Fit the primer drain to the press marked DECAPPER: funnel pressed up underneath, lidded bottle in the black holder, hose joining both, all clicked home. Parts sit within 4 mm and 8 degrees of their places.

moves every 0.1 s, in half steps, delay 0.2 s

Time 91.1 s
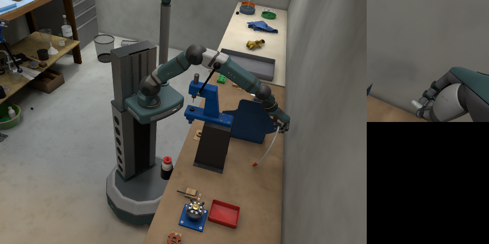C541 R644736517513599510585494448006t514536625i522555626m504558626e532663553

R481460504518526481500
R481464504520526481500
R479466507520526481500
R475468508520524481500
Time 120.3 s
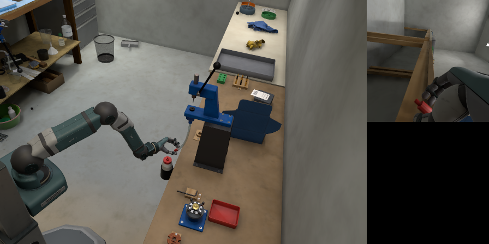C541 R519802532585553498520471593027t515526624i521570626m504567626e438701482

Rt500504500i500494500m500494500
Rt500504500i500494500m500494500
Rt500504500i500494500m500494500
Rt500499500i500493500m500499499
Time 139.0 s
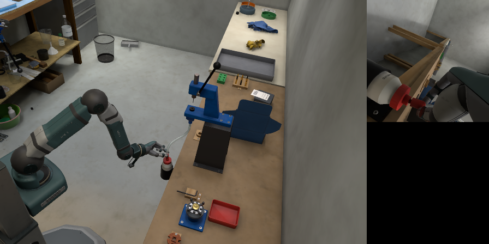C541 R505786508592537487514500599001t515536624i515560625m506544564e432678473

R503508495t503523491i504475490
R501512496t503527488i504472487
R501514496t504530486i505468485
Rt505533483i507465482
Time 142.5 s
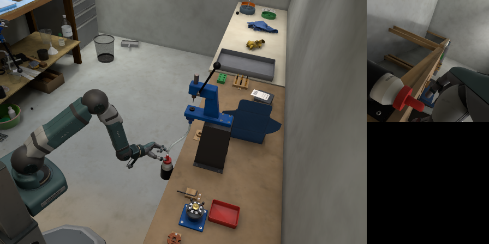C541 R502787507592537487514500599032t515515625i515579626m506543574e431678473

R436474508500492500500
R450480507500492500500
R464486506
R482494504
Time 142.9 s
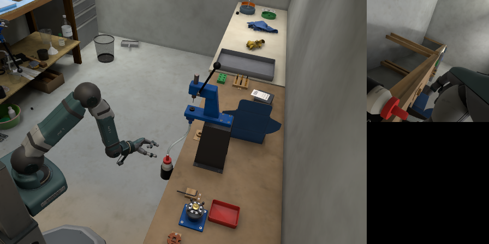C541 R489781510592537493507500600040t515509624i515584626m506543574e425671474

R494498501
R500500500500500500500
R500500500
hold
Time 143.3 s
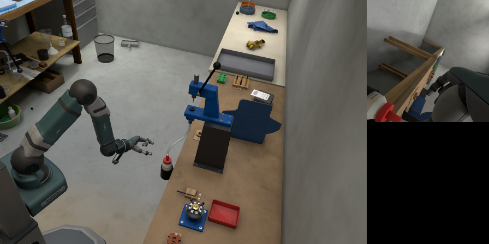C541 R484779510593537495505500600040t515509624i515584626m506543574e422669474

hold
hold
hold
hold
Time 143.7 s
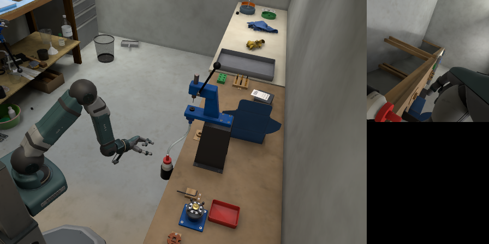C541 R484779510593537495505500600040t515509624i515584626m506543574e422669474

hold
hold
hold
hold
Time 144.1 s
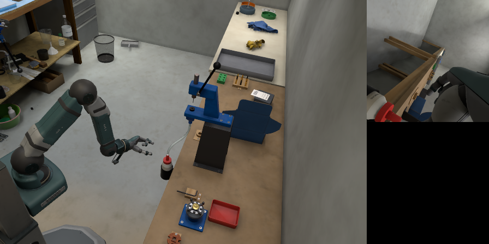C541 R484779510593537495505500600040t515509624i515584626m506543574e422669474

done
